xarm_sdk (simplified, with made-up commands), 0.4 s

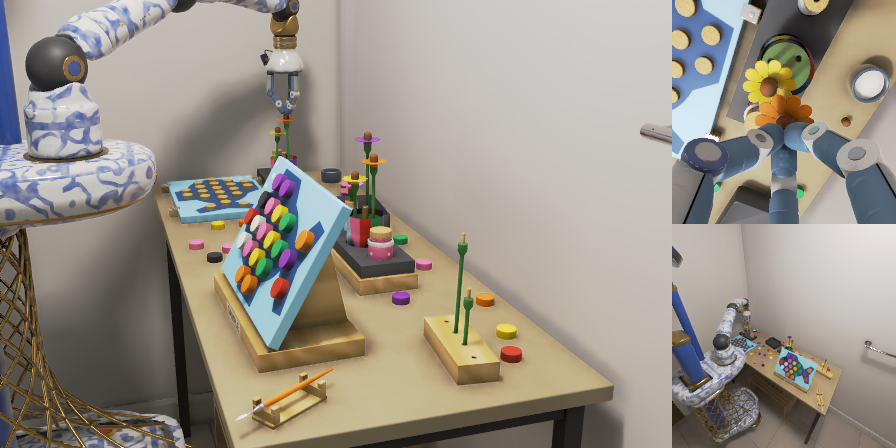R 581 356 210, -1 0 -100, 99 -11 -1, 0, tips 0 -8 148, 7 4 148, -7 4 148. Base. Camera 145 -1608 535, 26 92 -30, 96 -28 -1
arm.set_servo_cartesian([581.5, 356.2, 210.1, -179.6, 0.0, 83.4])
arm.set_gripper_position(1)
arm.move_thumb(0.0, -8.2, 147.6)
arm.move_index(7.4, 4.0, 147.9)
arm.move_middle(-6.6, 3.8, 148.2)
base.move(0.0, 0.0, 0.0)

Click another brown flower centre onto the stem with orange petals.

arm.set_servo_cartesian([581.6, 356.6, 194.6, -179.6, 0.0, 83.4])
arm.set_gripper_position(0)
arm.move_thumb(0.0, 0.3, 144.1)
arm.move_index(-2.3, -1.1, 142.5)
arm.move_middle(3.9, -2.4, 142.6)
